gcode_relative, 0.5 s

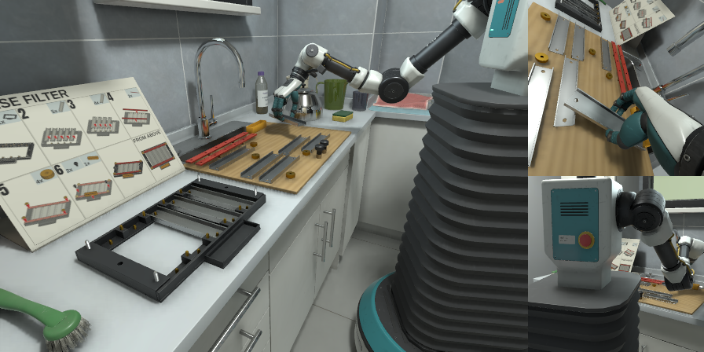R 581 -291 86, 0 0 -100, 78 62 0, 33, tips 14 23 124, 24 70 125, 6 71 125, -10 43 56, -22 41 51. Base. Camera 505 815 359, 14 -89 -43, -99 -14 -2

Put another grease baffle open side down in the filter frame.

G91 G1 X1.2 Y1.8 Z-0.2 A0.0 B0.0 C0.0 S18.1
M100 (base) 48.9 74.9 8.0
